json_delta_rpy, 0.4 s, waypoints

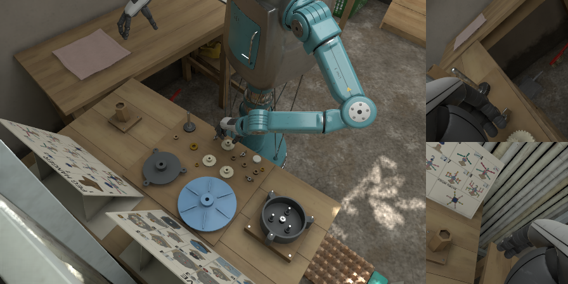R 475 -158 311, 0 0 -100, 100 0 0, 96, tips 15 -12 123, 21 106 124, 4 106 125. L 327 258 59, 1 -4 -100, -41 91 -4, 29, tips 15 -25 124, 21 -69 125, 4 -69 126. Camera 709 821 973, -28 -51 -81, -88 48 1

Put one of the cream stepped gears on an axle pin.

{"right": {"position": {"x": 0.0, "y": -0.1, "z": -0.1}, "rotation": {"roll": 0.0, "pitch": 0.0, "yaw": -0.1}}, "left": {"position": {"x": 1.8, "y": 1.5, "z": -13.8}, "rotation": {"roll": -0.1, "pitch": -0.1, "yaw": 0.0}, "grip": 0.20, "thumb": {"thumb_x": 0.0, "thumb_y": -5.0, "thumb_z": 0.0}, "index": {"index_x": 0.0, "index_y": 4.0, "index_z": 0.0}, "middle": {"middle_x": 0.0, "middle_y": 6.0, "middle_z": 0.0}}}
